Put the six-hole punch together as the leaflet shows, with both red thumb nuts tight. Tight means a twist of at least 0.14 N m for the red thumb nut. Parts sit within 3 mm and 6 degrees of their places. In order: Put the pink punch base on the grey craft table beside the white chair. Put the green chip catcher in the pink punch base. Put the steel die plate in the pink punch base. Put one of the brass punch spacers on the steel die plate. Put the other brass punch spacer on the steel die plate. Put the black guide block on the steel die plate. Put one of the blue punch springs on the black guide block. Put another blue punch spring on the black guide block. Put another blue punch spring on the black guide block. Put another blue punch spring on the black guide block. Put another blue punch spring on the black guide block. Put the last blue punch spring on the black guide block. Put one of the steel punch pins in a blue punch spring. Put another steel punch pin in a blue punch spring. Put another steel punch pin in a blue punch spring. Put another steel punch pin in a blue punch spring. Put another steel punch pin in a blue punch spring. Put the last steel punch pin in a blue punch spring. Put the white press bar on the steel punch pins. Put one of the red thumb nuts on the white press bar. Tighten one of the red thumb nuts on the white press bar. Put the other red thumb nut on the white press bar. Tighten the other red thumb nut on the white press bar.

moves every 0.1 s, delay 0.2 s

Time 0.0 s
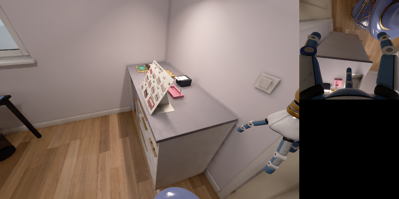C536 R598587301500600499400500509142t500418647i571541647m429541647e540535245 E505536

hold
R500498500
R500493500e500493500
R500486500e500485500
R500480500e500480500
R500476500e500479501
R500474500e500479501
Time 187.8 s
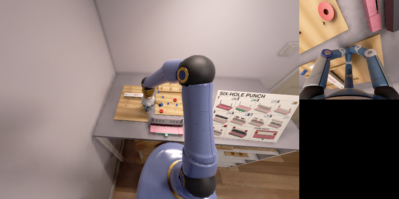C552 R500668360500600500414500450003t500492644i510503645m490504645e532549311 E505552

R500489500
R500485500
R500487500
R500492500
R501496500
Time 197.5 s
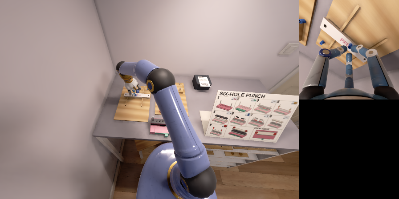C552 R475656392510599511401510498012t500486646i512507647m487507647e513568323 E505552

R502501501495505504500
R501501500498502501500
hold
hold
R501500500
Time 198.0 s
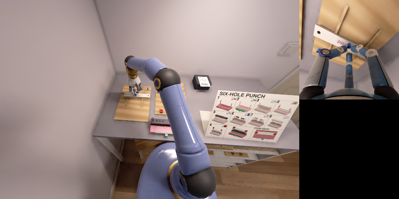C552 R475656392500600500400500509012t500486646i512507647m487507647e516570326 E505552

hold
hold
R500501499
hold
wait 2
Rt500496501i503502501m497501501
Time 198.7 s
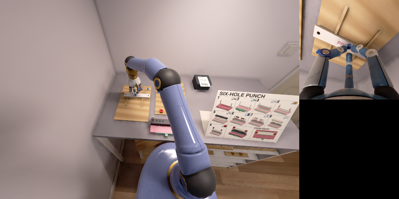C552 R475656392500600500400500509012t500486646i512507647m487507647e516570326 E505552

Rt500483505i517510505m483510505
Rt500457506i537522506m467519506
Rt500450502i543525502m460523503
Rt500459497i541524495m460523496
Rt500477495i527515493m473516494
Rt500485496m484510495
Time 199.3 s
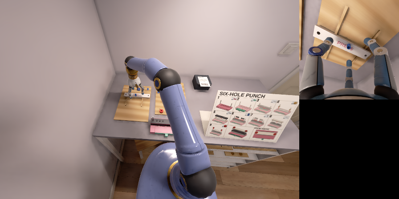C552 R475656392500600500400500509114t500433651i557533652m445531652e516570326 E505552

Rt500492497m493504497
Rt500497499
Rt500498499
R500501501t500510500i495498500m504498500
R500503503t500512500i490495500m509495500
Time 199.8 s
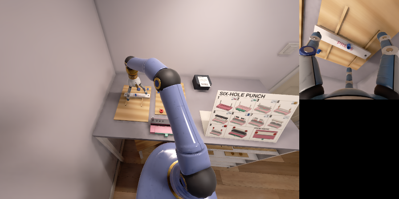C552 R475656392500600500400500509142t500419647i571541647m430541647e516570326 E505552

R499503503t500511500i490494500m509494500
Rt500507499i491494499m508495499
R500500500t500505499i491494499m508495499
Rt500504500i490494500m509495500
Rt500505500i489494500m510494500
